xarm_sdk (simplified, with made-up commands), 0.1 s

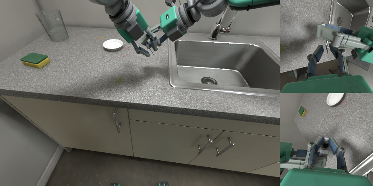R 565 -35 276, 26 72 -64, 27 -69 -67, 17. L 516 -44 274, 23 -55 -81, 21 -78 59, 19. Base. Camera 124 -3 488, 68 -1 -74, -2 -100 0
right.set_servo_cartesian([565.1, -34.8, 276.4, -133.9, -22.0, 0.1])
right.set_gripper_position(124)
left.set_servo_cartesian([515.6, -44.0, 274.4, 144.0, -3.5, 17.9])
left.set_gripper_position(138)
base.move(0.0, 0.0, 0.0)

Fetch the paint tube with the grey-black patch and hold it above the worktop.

right.set_servo_cartesian([565.1, -34.9, 276.1, -134.0, -22.0, 0.1])
right.set_gripper_position(86)
left.set_servo_cartesian([515.8, -43.8, 274.5, 143.9, -3.5, 17.9])
left.set_gripper_position(19)
base.move(0.2, -0.1, 0.0)
